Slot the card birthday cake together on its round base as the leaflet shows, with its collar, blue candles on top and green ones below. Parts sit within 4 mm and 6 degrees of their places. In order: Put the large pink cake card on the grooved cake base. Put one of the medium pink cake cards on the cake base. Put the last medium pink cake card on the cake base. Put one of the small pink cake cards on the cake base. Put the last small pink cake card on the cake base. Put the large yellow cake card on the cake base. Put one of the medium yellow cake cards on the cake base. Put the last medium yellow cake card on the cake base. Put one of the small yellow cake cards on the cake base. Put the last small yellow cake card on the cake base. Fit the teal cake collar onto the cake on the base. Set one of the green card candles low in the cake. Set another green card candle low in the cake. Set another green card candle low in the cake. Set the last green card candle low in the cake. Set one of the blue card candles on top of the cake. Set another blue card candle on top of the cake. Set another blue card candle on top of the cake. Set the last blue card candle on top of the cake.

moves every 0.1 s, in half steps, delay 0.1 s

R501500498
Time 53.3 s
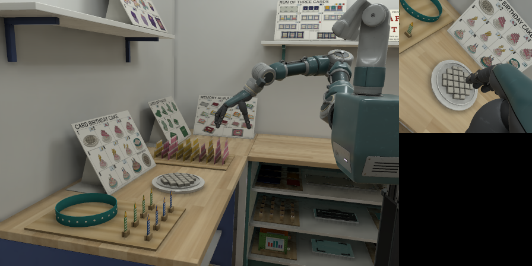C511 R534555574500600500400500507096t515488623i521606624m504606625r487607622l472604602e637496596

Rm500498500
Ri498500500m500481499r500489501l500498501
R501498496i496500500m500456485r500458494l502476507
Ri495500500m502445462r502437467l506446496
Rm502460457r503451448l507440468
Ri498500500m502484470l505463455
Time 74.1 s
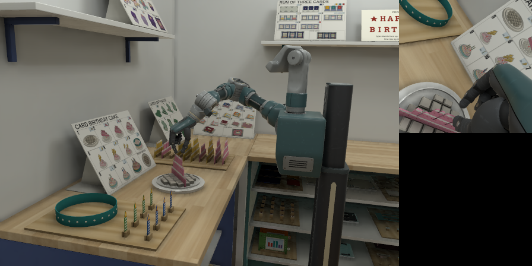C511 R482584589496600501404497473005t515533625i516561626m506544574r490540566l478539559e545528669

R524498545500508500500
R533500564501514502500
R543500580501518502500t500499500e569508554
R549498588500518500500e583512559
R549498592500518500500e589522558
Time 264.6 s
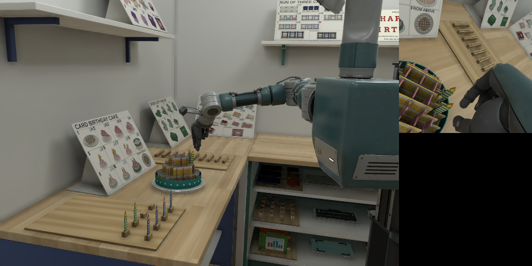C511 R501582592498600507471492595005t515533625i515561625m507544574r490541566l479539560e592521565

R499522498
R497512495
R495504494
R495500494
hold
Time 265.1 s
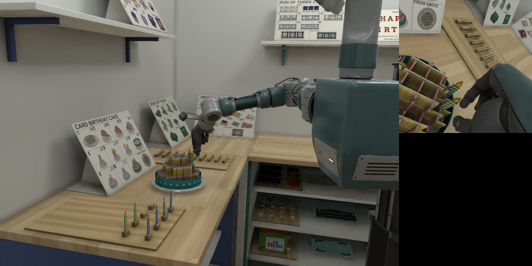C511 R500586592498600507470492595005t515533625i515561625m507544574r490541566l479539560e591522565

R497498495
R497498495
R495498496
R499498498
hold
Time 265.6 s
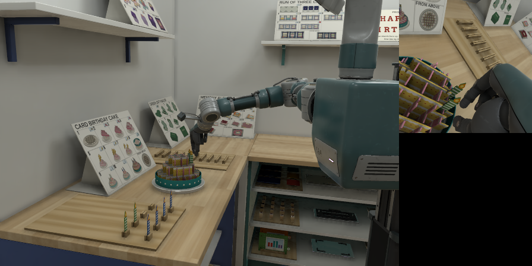C511 R498586591498600507470492595005t515533625i515561625m507544574r490541566l479539560e589522565

R504496499
R506492500
R508482500
R506472500
R495466503
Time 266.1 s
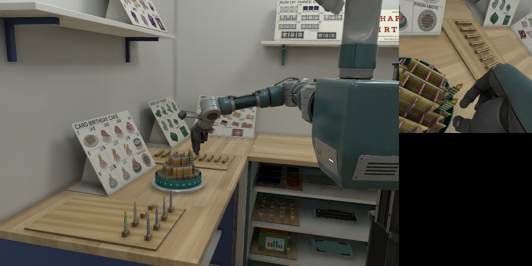C511 R499584591497600507471492595005t515533625i515561625m507544574r490541566l479539560e590522565

R483468507
R477476508
R481486507
hold
R498496499
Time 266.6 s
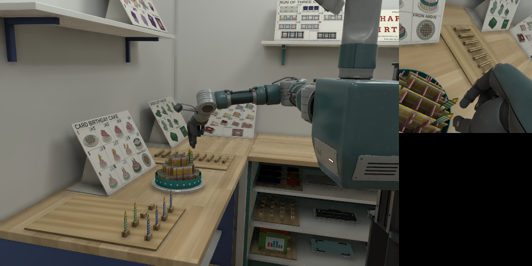C511 R495579593498600507470493595005t515533625i515561625m507544574r490541566l479539560e588522565

hold
hold
R501500509
R504502522
R505502537500502500500
R505504545
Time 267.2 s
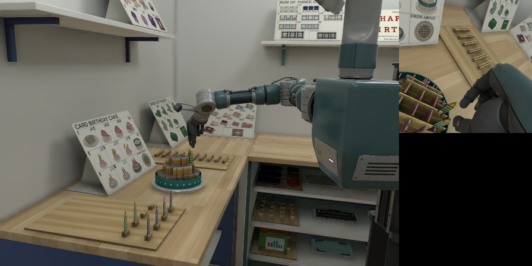C511 R495579597498600507471493595005t515533625i515561625m507544574r490541566l479539560e587522565

R504510543
R504518535500500500500
R504524520
R503528505
R499522498
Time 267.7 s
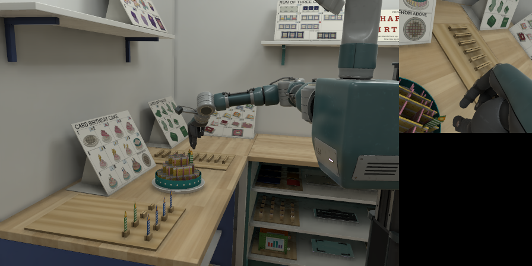C511 R496583606498600507471493596005t515533625i515561625m507544574r490541566l479539560e586522565

R497514495
R495506494
R497500495
R497498495
R497496497
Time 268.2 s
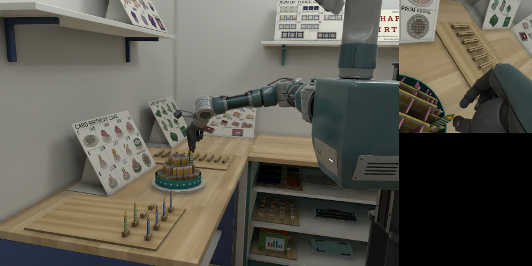C511 R495586605498600507471493595005t515533625i515561625m507544574r490541566l479539560e584522565

R497498497
R497498497
R499498496
hold
R505496497
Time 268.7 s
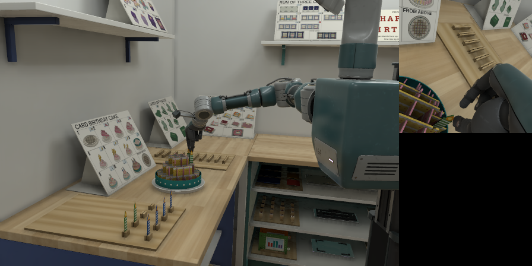C511 R494586605498600507471493596005t515533625i515561625m507544574r490541566l479539560e583522565

R508492500
R508480500
R507468498
R500464485
R494470473
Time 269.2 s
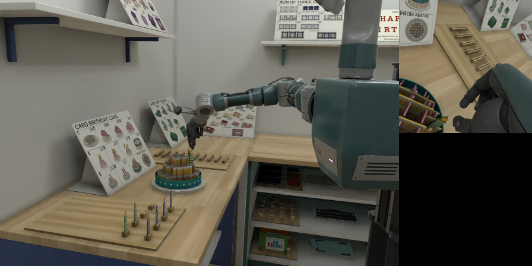C511 R495582605498600507471493596005t515533625i515561625m507544574r490541566l479539560e585522565

R488480469
R491488476
R496494486
hold
R503498497
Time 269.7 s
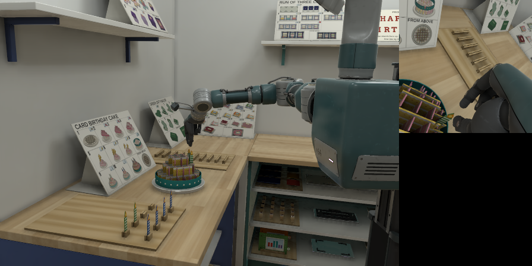C511 R492578600498600507471493596005t515533625i515561625m507544574r490541566l479539560e584522565

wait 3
R499494489500498500500t500495500i500505500
R495492475500494500500
R484496449500488500500
R477506426500482500500t500499500
R470512407500476500500
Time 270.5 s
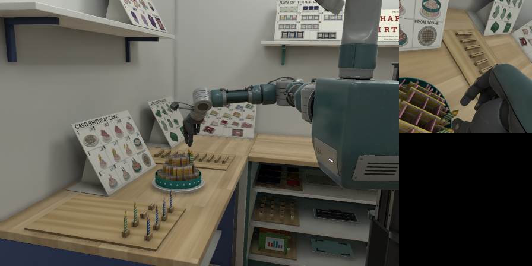C511 R491578595498600507467493594011t515528625i516565625m507544574r490541566l479539560e584522565

R468514398500474500500
R466512393500474500500
R467512394500474500500
R467514394498474499500e461502497
R467514396498474499500e457500497
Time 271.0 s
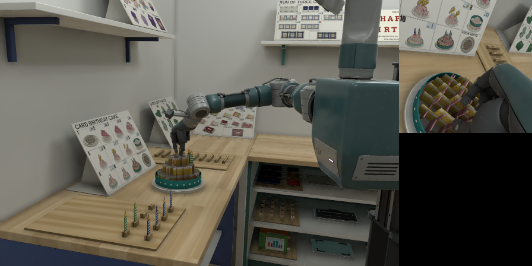C511 R482581570496600506448493585012t515528625i516566625m507544574r490541566l479539560e578522565

R465512395499474502500
R467512396499474502500
R467514396500474500500
R467514396500474500500
R467514396500474500500
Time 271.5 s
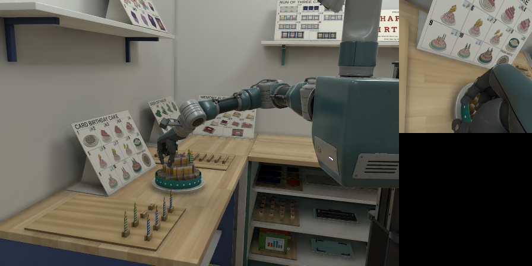C511 R472585544495600505429493570012t515528625i516566625m507544574r490541566l479539560e565524563

R467512396498474499500e433490480
R467512396498474499500
R466510398499476502500
R469516396500476500500
R466514398500474500500e432506463
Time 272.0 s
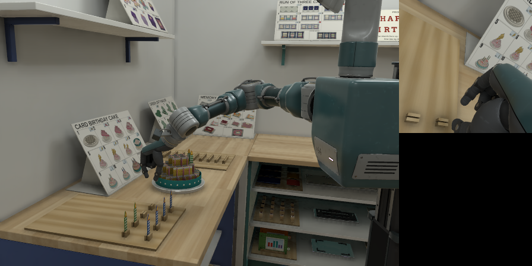C511 R463589517494600504415493553012t515528625i516566625m507544574r490541566l479539560e548525557

R469512403500476500500
R473512417499480502500
R485518445499486502500
R495522475
R502516494500498500500
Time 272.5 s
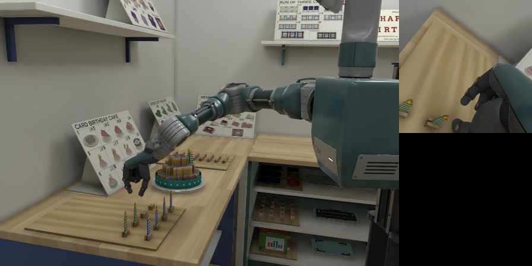C511 R455593495493600503407493536012t515528625i516566625m507544574r490541566l479539560e533527548

hold
hold
hold
R503510497t500506500i500495500
R503522497
R503530497t500506500i500495500
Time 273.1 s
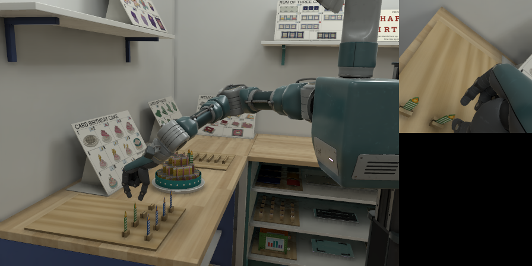C511 R455596495493600503407493535010t515530625i516565626m507544574r490541566l479539560e532528548

R501528498t500505500i500495500
R502520499t500505500i500495500
R502512499t500505500i501494500
Rt500505500i501494500
Rt500505500i501494500
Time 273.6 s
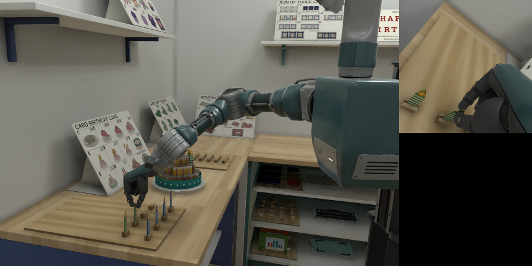C511 R455602495494600503407493535000t515538625i516556626m507544574r490541566l479539560e532531547

Rt501505498i501494498l500500499
Rm500500497r500500497l500500498
Ri500497499l500500497
R503498497i500499499m500500497r500500497
R503486497i500499499m500500497r500501498l500501498
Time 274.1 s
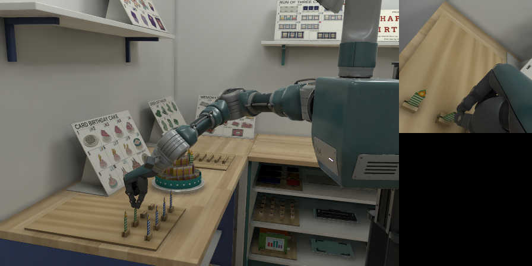C511 R455602495494600503407493535000t515539625i517551625m507544571r490541563l479539558e532531547

R502472501
R503454518500504500500e516478515
R507446540500510500500e527472523
R511452568500520500500e541476531
R514462590500526500500e550484534
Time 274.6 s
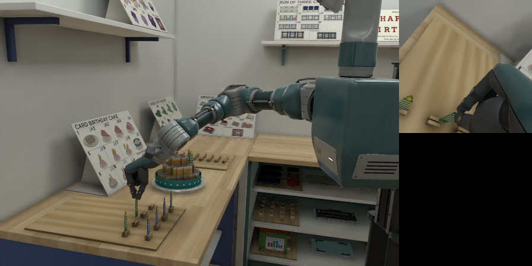C511 R455594498494600503408493538000t515538625i517551625m507544569r490541562l479540556e535527549

R516468605500530500500e553482533
R515470607500530500500
R515470603500530500500
R515468603500530500500
R515468603502530501500
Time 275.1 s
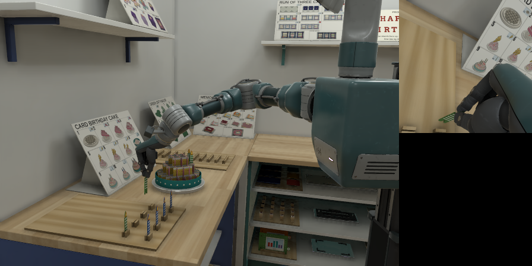C511 R459586524494600503420493560000t515538625i517551625m507544569r490541562l479540556e548523557

R516468605502530501500
R517470603501530498500
R515468603500530500500
R515468603502528501500
R516468605502528501500
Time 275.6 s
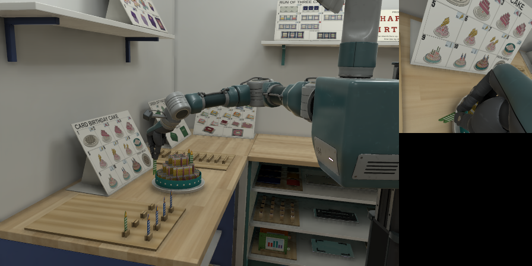C511 R463578551496600504439494579000t515538625i517551625m507544569r490541562l479540556e558522561

R516470605502530501500
R517470603500530500500
R515474601500530500500
R515482596502528501500
R510512570502520501500
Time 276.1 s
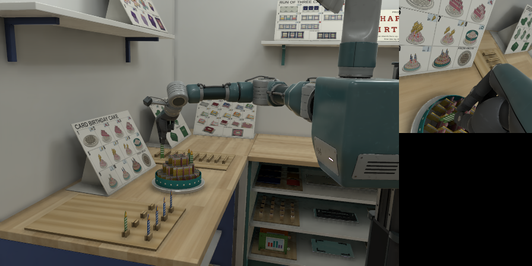C511 R467571579497600505461494592000t515538625i517551625m507544569r490541562l479540556e562521562

R507540540502512499500
R504546514e492500500
R503534503e494498500
R502516499e498498499
R503506497
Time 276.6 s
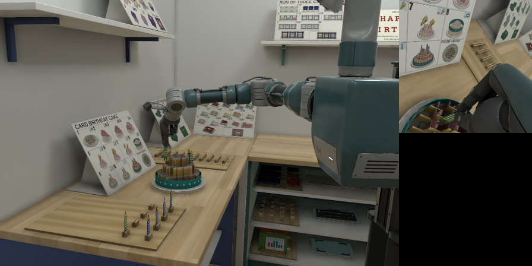C511 R468578590498600507471493595000t515538625i517551625m507544569r490541562l479540556e561522562

R501498496499500502500
hold
hold
R502500501498500499500
R502502501
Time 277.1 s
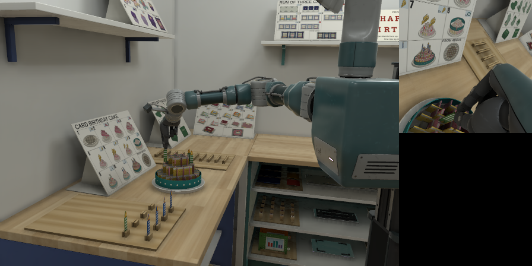C511 R468579589498600506471493595000t515538625i517551625m507544569r490541562l479540556e561522562

R502504501496502499500
R502506501496502499500
R502508501496502499500
R502510501
R502510499
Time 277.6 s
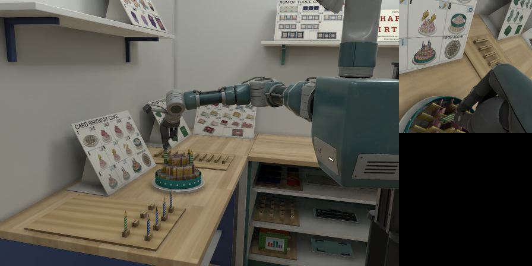C511 R468581590499600503472497596000t515538625i517551625m507544569r490541562l479540556e560522562

R503510497
R503508497
R501508496
R501508496
R502510499
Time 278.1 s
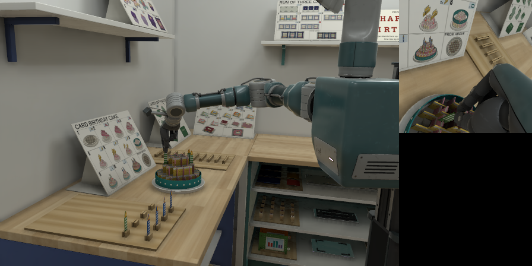C511 R468584590499600503472497596000t515538625i517551625m507544569r490541562l479540556e559523562

R502510499
R502510499
R503508497
R503506497
R503504497500498500500
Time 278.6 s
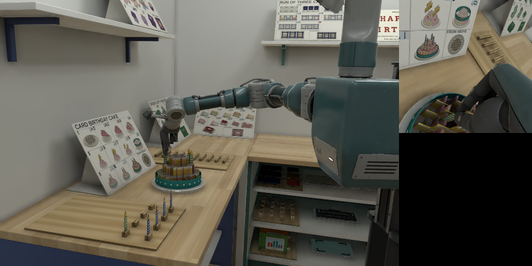C511 R468587590499600503472497596000t515539625i517551625m507544569r490541562l479540556e559523561

R502496499500500500500
hold
hold
hold
hold
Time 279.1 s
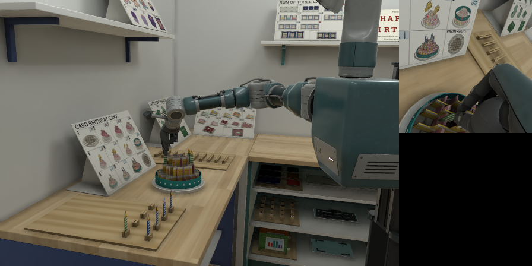C511 R468587590499600503472497596000t515539625i517551625m507544569r490541562l479540556e559523561

hold
Rt501504499i500499500
Rt500501500i500501500
Rt500499500
Rt500498500i500501501
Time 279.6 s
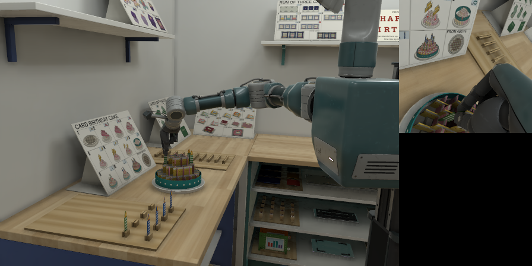C511 R468587590499600503472497596000t515538625i517552626m507544569r490541562l479540556e559523561

Rt500498500i499503501
Rt500498500i499504501
Rt500493499i498510500m500500502r500500502l500500501
Rt500496499i499507499m500500504r500499503l500500502
Rt500499500m500500504l500499502
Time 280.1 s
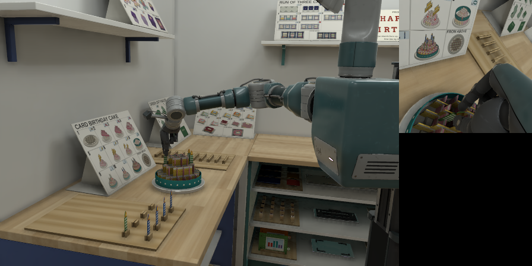C511 R468587590499600503472497596004t515532624i516558626m507544570r490541563l479540556e559523561

Rr500500502l500499502
R501496498m499500502r500500502
R501490498t500501500l500500501
R501478496
R503466497
